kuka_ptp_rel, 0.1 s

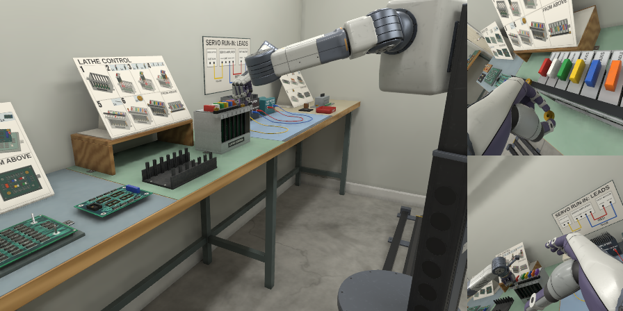R joints 124 89 -131 123 -165 -21 -43, 469 -204 1233, 2 97 -23, 95 5 31, 96, tips 15 -12 123, 21 106 124, 4 106 125, -13 107 122, -28 104 102. L joints 68 41 -67 95 39 -115 110, 590 302 1017, -1 0 -100, -31 -95 0, 7, tips 15 -30 124, 16 -60 125, 6 -45 62, -10 -42 56, -22 -42 51. Torso joints 765. Base. Camera -468 1159 1216, 76 -58 -29, -61 -79 -1

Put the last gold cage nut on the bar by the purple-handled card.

R: PTP_REL {A1 -0.10, A2 -0.01, A3 -0.04, A4 0.00, A5 0.23, A6 -0.03, A7 -0.33}
L: PTP_REL {A1 3.63, A2 -2.78, A3 -3.64, A4 -3.39, A5 2.04, A6 1.51, A7 0.18}
L: GRIP(0.0)
